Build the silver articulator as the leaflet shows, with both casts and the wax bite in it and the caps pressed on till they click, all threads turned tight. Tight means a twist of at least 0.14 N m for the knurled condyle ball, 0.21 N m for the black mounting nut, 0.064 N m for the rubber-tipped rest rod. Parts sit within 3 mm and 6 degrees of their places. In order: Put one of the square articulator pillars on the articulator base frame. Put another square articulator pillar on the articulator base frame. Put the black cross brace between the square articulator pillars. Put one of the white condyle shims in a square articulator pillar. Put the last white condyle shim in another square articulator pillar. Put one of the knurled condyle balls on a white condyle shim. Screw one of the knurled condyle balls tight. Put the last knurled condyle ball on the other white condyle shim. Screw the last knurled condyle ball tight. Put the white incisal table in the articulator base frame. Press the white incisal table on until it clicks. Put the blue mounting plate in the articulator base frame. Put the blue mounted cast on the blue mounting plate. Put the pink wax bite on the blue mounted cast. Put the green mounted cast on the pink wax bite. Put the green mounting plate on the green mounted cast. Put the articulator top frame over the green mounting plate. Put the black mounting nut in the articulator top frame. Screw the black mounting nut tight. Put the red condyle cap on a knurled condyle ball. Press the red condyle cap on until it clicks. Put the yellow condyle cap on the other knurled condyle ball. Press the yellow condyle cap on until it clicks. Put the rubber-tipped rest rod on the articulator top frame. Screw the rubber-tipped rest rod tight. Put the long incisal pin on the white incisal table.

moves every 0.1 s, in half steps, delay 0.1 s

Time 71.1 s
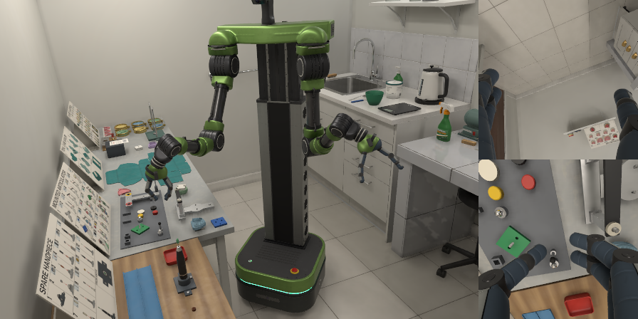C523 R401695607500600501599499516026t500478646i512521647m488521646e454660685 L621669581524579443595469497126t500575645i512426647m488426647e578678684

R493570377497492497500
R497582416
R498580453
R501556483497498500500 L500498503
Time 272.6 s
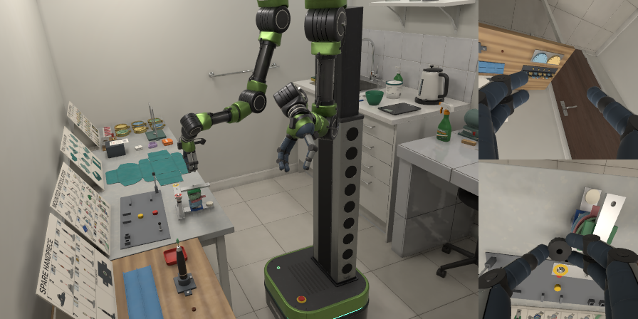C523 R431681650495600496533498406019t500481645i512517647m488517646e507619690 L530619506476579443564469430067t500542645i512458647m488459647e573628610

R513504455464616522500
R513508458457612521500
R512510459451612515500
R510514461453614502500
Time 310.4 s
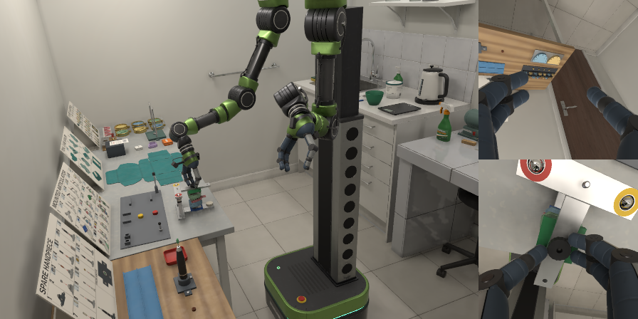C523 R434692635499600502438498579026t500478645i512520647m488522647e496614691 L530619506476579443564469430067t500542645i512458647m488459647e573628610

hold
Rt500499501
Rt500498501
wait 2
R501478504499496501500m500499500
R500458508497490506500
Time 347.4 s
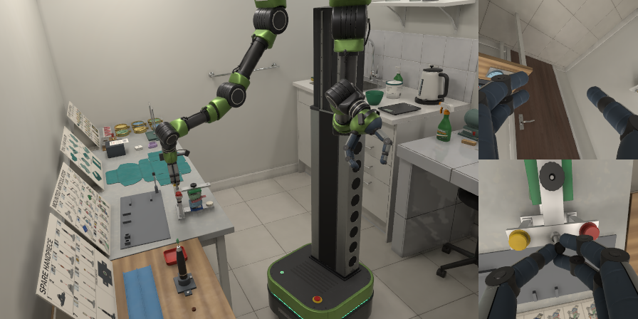C523 R416685631503599485505485401000t500490645i512510647m488501643e483603671 L582619503492579439580469449067t500542645i512458647m488459647e596628614

R507498505501648499500
R508498503500648497500
R507498502499646499500
R506498500499646499500
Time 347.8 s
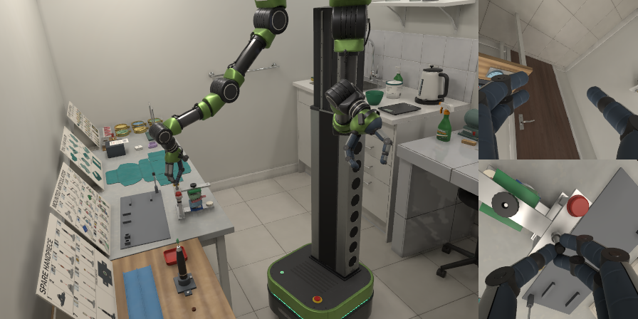C523 R416685632491599489428486432000t500490645i512510647m488501643e477599671 L582619503492579439580469449067t500542645i512458647m488459647e596628614

R507498499499646499500
R507498499499646499500
R506498497499646499500
R506498497499646499500
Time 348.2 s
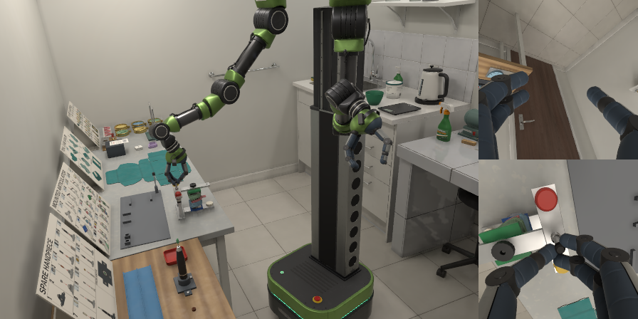C523 R417685632485599499402485510000t500490645i512510647m488501643e479603676 L582619503492579439580469449067t500542645i512458647m488459647e596628614

R504498496499648499500
R504500496497648500500
R503500497497648500500
R503500497497646500500
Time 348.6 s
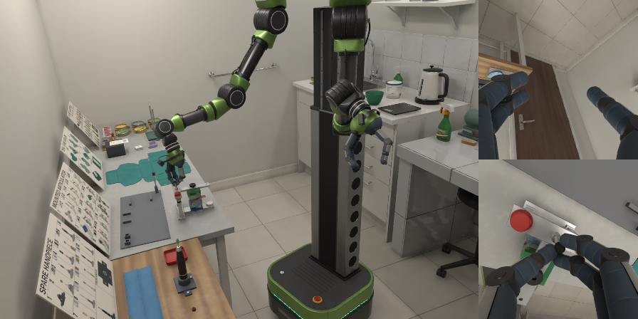C523 R417685631490599511444486581000t500490645i512510647m488501643e487610681 L582619503492579439580469449067t500542645i512458647m488459647e596628614

R500498497497646500500
R500500497497646500500
R499500499499644501500
R497500500499638501500
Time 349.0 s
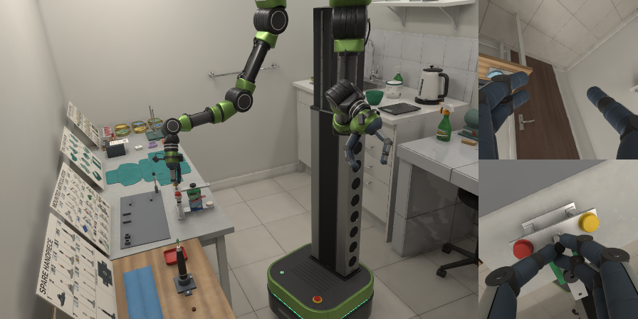C523 R417685630502599514524486596000t500490645i512510647m488501643e494615684 L582619503492579439580469449067t500542645i512458647m488459647e596628614

R497500500500622503500
R497498500500584503500
hold
hold
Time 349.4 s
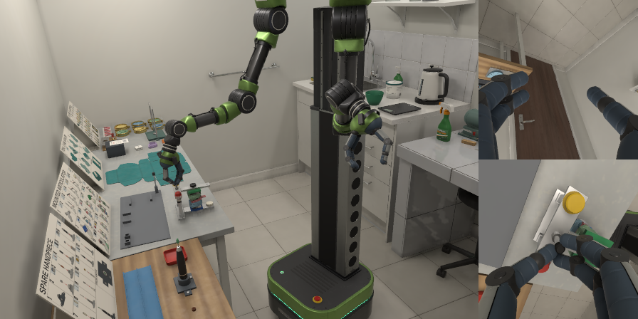C523 R416685630508599510571487569000t500490645i512510647m488501643e496616683 L582619503492579439580469449067t500542645i512458647m488459647e596628614

R501500504
hold
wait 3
R503498506
hold
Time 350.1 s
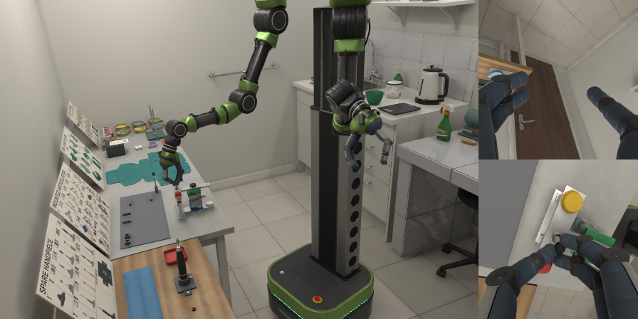C523 R416685630508599510572487568000t500490645i512510647m488501643e497616683 L582619503492579439580469449067t500542645i512458647m488459647e596628614

hold
hold
Rt500505498i500493497m500499500
R503500503500498500500t500499500i500499500m500499500
R503498503t500498500i500501500m500502500
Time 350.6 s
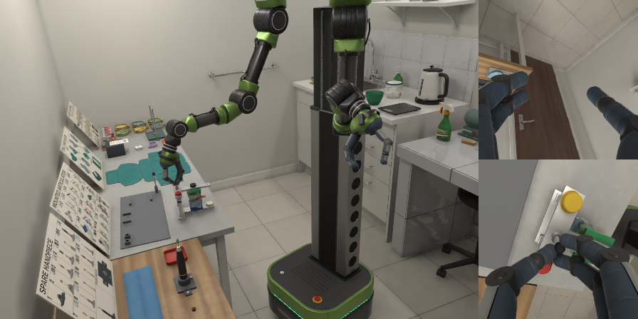C523 R417685630508599510572487568000t500490645i512510647m488501643e497617683 L582619503492579439580469449067t500542645i512458647m488459647e596628614

R503498503500490500500t500498500i500503500m500503500
R504496502497454500500t500497500i500504500m500505500
R506496503494410500500t500493500i500508500m500512502
R508496503493378501500t500492500i500506500m500513503
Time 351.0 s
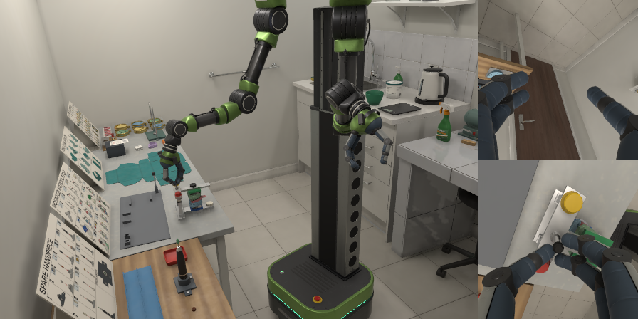C523 R417685630507599511562487578006t500486645i512514647m488504643e496617684 L582619503492579439580469449067t500542645i512458647m488459647e596628614

R508496503492362500500t500493500m500512503
R506498503493358498500t500498500
R504498504494356497500m500504501
R503498506496354498500
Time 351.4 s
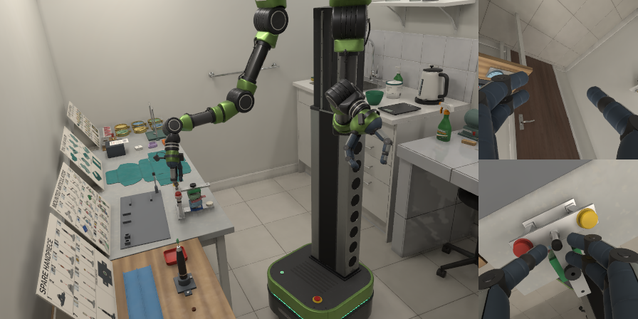C523 R418685631498599511488489599021t500479645i512519647m488516646e490614684 L582619503492579439580469449067t500542645i512458647m488459647e596628614

R502496509497354497500
R502496509497354497500m500501500
R500496508500356497500
R498496507500356497500
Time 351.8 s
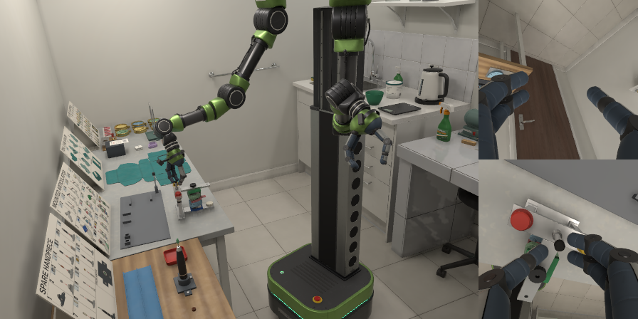C523 R418685632492600505418490556021t500480645i512519647m488518647e481605679 L582619503492579439580469449067t500542645i512458647m488459647e596628614

R497496508501356499500
R497496506501356499500
R497496506501356499500
R496494504503354500500
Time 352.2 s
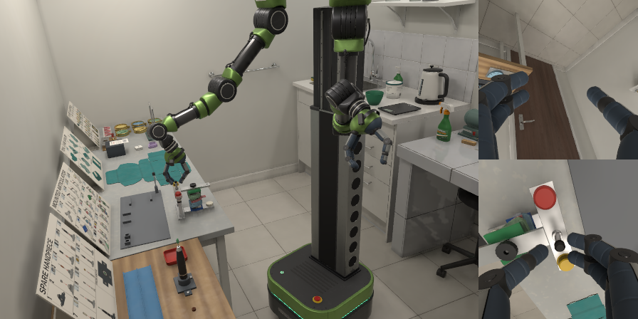C523 R416685633491600497403490476021t500480645i512519647m488518647e473595671 L582619503492579439580469449067t500542645i512458647m488459647e596628614

R497496503503354500500
R496496501501354501500
R497498500501356501500
R496496498501356501500
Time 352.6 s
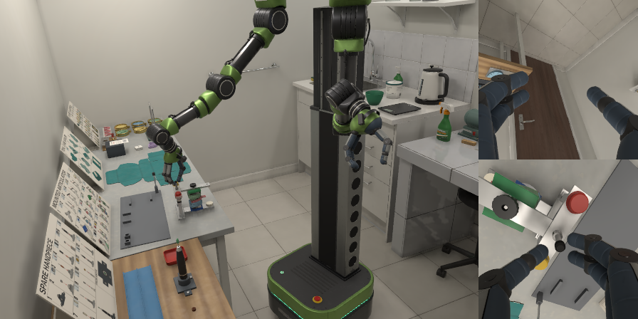C523 R415685632496599491455490411021t500480645i512519647m488518647e477597668 L582619503492579439580469449067t500542645i512458647m488459647e596628614

R497498497503356503500
R499498496503356503500
R500498494501354504500
R500498494500354503500
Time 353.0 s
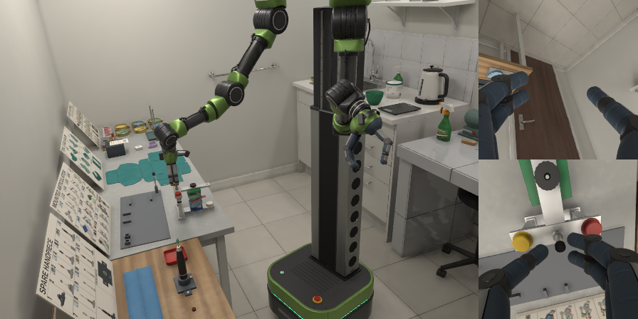C523 R415685631504600491536490407021t500480645i512519647m488518647e487606671 L582619503492579439580469449067t500542645i512458647m488459647e596628614

R503498494500354503500
R504498496500356503500
R506498495498356504500
R506498497497358503500
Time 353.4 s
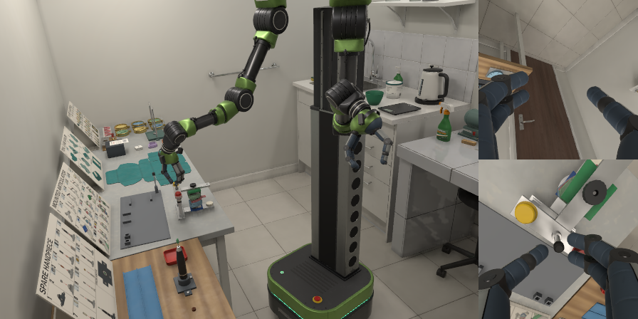C523 R415685630510599497594490466021t500480645i512519647m488518647e495614678 L582619503492579439580469449067t500542645i512458647m488459647e596628614

R506498497497366503500
R501498499497402503500
hold
R499498501497480503500
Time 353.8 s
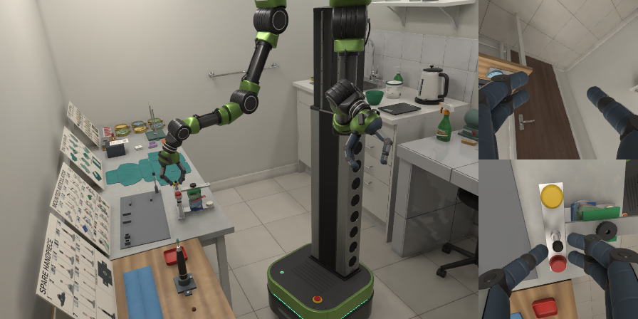C523 R416685629509600503593491535021t500480645i512519647m488518647e498617683 L582619503492579439580469449067t500542645i512458647m488459647e596628614

R501498501
hold
hold
Rt500504500i500494499m500495500
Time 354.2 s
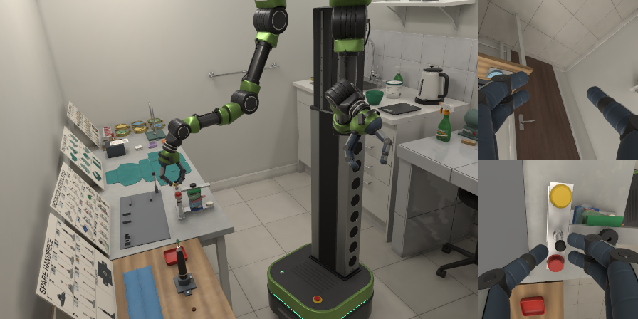C523 R416685629508600503592492539021t500480645i512519647m488518647e499618683 L582619503492579439580469449067t500542645i512458647m488459647e596628614

hold
Rt500504500i500494500m500495500
Rt500504500i500495500m500495500
Rt500504500i500501500m500495500
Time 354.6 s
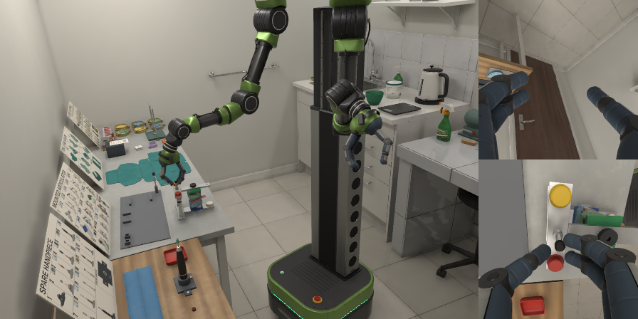C523 R416685629508600503592492539013t500484645i512514647m488513647e499618684 L582619503492579439580469449067t500542645i512458647m488459647e596628614

Rt500504500i500501500m500495500
Rt500504500m500495500
Rt500504500m500495500
Rt500504500m500495500
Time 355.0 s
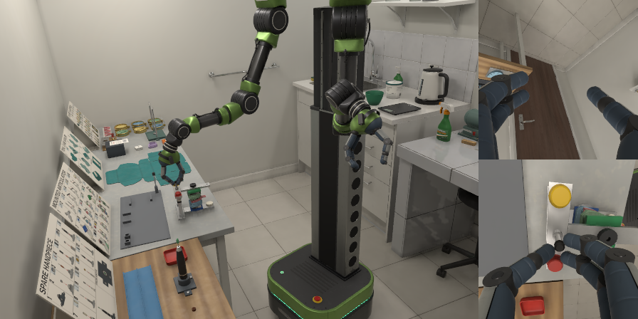C523 R416685629508600503592492539006t500489645i512514647m488508647e499618683 L582619503492579439580469449067t500542645i512458647m488459647e596628614

Rt500501500i500499500m500499500
Rt500504498i500495498m500497498
Rt500507496i500492497m500495497
R503500503500502500500t500506497i500494498m500496498
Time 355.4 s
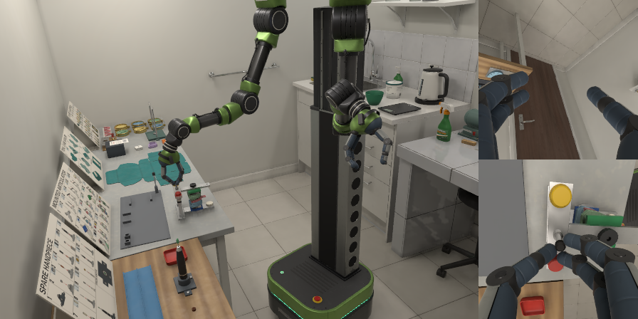C523 R416685629508600503592492539001t500491645i512514647m488504646e499618683 L582619503492579439580469449067t500542645i512458647m488459647e596628614

R503498503501504499500i500493498
R503498503501526499500t500505498m500498499
R501498504501566499500
R498498504500606500500t500506498
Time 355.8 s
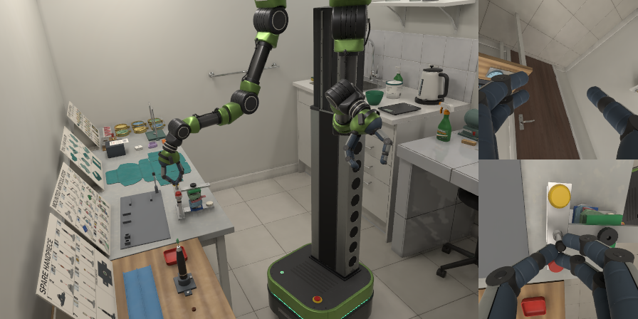C523 R416685630509600503595491531000t500491644i512513647m488502645e498617682 L582619503492579439580469449067t500542645i512458647m488459647e596628614

R495498507500630500500t500507497i500493497m500497499
R494498508501642501500t500509496i500492497m500496498
R495498510501646501500t500510496i500491497
R497498511504648502500t500510495i500490496m500495498
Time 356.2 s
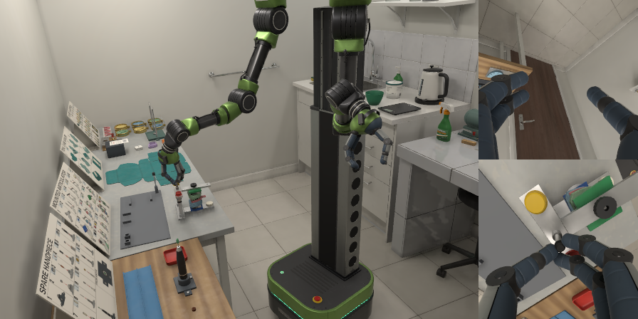C523 R416685630509599495591490459000t500492644i512512646m488501644e493613677 L582619503492579439580469449067t500542645i512458647m488459647e596628614

R500498511503648500500m500496498
R502498511503646500500
R504498510503646500500t500509496
R505496512503646500500
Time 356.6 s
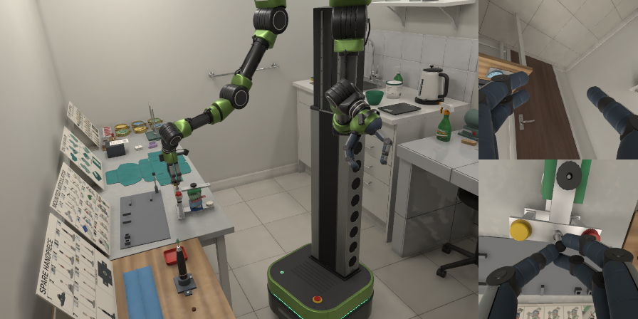C523 R415685631503599490528490404000t500492644i512513646m488500644e484604670 L582619503492579439580469449067t500542645i512458647m488459647e596628614

R507496510501646499500
R508496509501646499500
R510496507501646499500
R511496506501646499500
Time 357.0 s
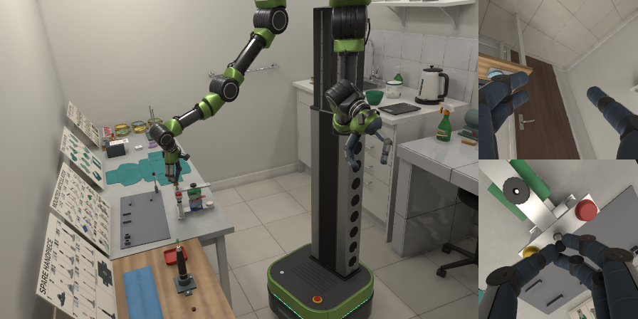C523 R416685632495600492446490416000t500492644i512513646m488500644e475594668 L582619503492579439580469449067t500542645i512458647m488459647e596628614

R511496503501648499500
R510496502499648499500
R510496499499646499500
R509498498497646500500
